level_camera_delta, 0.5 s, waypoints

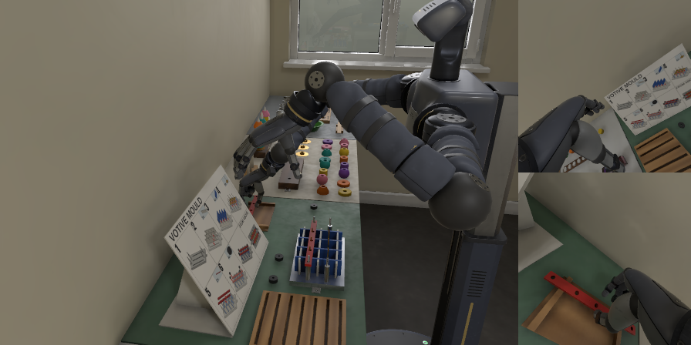R -36 762 1421, 0 100 1, -98 0 18, 15, tips 16 26 124, 15 68 126, 7 43 74, -10 40 66, -21 39 60. L 18 386 860, 0 100 0, 98 0 -17, 96, tips 15 12 123, 21 -106 124, 4 -106 125, -13 -107 122, -28 -104 102. Base. Camera 813, 0 41 91, 100 1 0

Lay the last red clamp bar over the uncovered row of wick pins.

R500518500500500500497t499503500i500495500m500500500r500500500l499500499 L500500500500500500500 B500500500
